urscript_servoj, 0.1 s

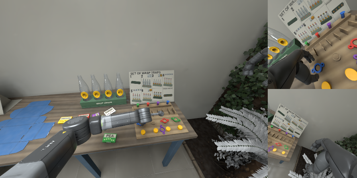R joints 126 79 -79 102 89 -100 26, 378 -442 481, 0 0 -100, 100 -8 0, 52, tips 15 13 124, 24 80 125, 7 80 125, -10 40 66, -21 39 59. L joints 62 6 -84 86 25 -88 86, 491 -53 61, 0 1 -100, -99 -13 0, 48, tips 15 -15 124, 24 -78 125, 6 -78 125, -10 -41 66, -22 -39 60. Torso joints 357. Base. Head 0 36. Camera 82 -4 645, 81 0 -59, 0 -100 0
servoj([2.2012, 1.3834, -1.3862, 1.7792, 1.5523, -1.7524, 0.4567]) # right
rq_move(117) # right
set_thumb([0.015, 0.013, 0.124]) # right
set_index([0.024, 0.080, 0.125]) # right
set_middle([0.007, 0.080, 0.125]) # right
set_ring([-0.010, 0.040, 0.066]) # right
set_little([-0.021, 0.039, 0.059]) # right
servoj([1.0835, 0.1133, -1.4607, 1.4924, 0.4358, -1.5276, 1.4952]) # left
rq_move(128) # left
set_thumb([0.015, -0.015, 0.124]) # left
set_index([0.024, -0.078, 0.125]) # left
set_middle([0.006, -0.078, 0.125]) # left
set_ring([-0.010, -0.041, 0.066]) # left
set_little([-0.022, -0.039, 0.060]) # left
set_torso([0.357])
set_base([0.000, 0.000, 0.0000])
set_head([0.0016, 0.6271])

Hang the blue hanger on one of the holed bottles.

servoj([2.2014, 1.3826, -1.3859, 1.7799, 1.5529, -1.7529, 0.4580]) # right
rq_move(118) # right
servoj([1.0817, 0.1093, -1.4630, 1.4852, 0.4327, -1.5204, 1.4913]) # left
set_thumb([0.015, -0.016, 0.124]) # left
set_middle([0.007, -0.078, 0.125]) # left
set_little([-0.021, -0.039, 0.059]) # left
set_base([0.000, 0.000, -0.0004])
set_head([0.0039, 0.6286])
